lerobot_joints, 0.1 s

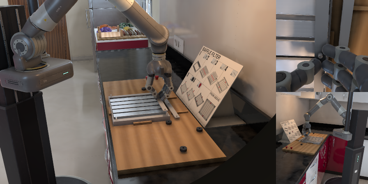R joints -16 41 19 97 -31 52 -9, 555 297 90, 1 1 -100, 77 64 1, 0, tips 0 -13 176, 30 9 178, 0 9 178, -30 10 178. Torso joints 814. Base. Camera 1110 -828 586, -48 80 -36, 86 50 -3
{"j1.pos": -16.4, "j2.pos": 40.7, "j3.pos": 19.3, "j4.pos": 97.4, "j5.pos": -31.0, "j6.pos": 51.5, "j7.pos": -9.2, "grip.pos": 0, "thumb_x.pos": 0.0, "thumb_y.pos": -13.1, "thumb_z.pos": 175.7, "index_x.pos": 30.3, "index_y.pos": 9.0, "index_z.pos": 178.4, "middle_x.pos": 0.0, "middle_y.pos": 9.5, "middle_z.pos": 177.7, "ring_x.pos": -30.3, "ring_y.pos": 9.5, "ring_z.pos": 178.0, "t1.pos": 814.1, "forward.pos": 0.0, "left.pos": 0.0, "turn_left.pos": 0.0}

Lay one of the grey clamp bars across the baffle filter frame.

{"j1.pos": -16.4, "j2.pos": 41.0, "j3.pos": 19.2, "j4.pos": 97.2, "j5.pos": -31.0, "j6.pos": 51.7, "j7.pos": -9.3, "grip.pos": 0, "thumb_x.pos": 0.0, "thumb_y.pos": 5.0, "thumb_z.pos": 166.3, "index_x.pos": 30.3, "index_y.pos": -2.0, "index_z.pos": 173.5, "middle_x.pos": 0.0, "middle_y.pos": -0.3, "middle_z.pos": 173.7, "ring_x.pos": -30.3, "ring_y.pos": -0.3, "ring_z.pos": 173.5, "t1.pos": 814.1, "forward.pos": 0.0, "left.pos": 0.0, "turn_left.pos": 0.0}
